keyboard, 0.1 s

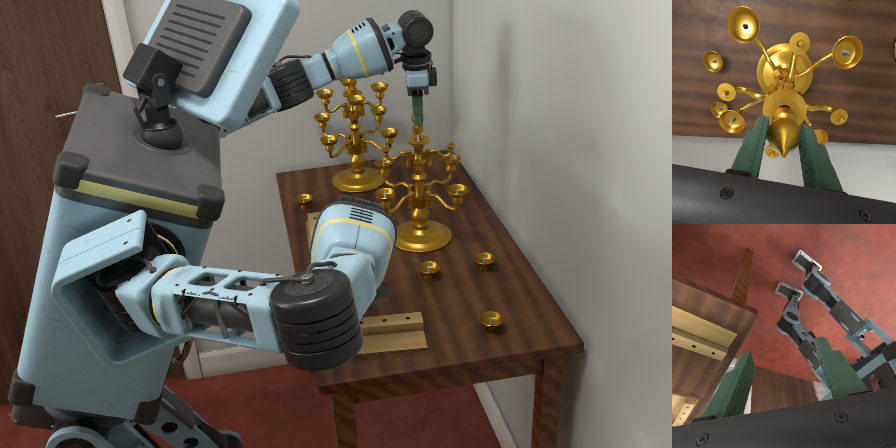R -73 802 1088, -27 95 16, -61 -4 -79, 60. L 135 726 1735, 0 100 -1, 3 1 100, 31. Base. Camera 1055, -4 50 87, 100 8 0

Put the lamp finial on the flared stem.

L> f3 x31
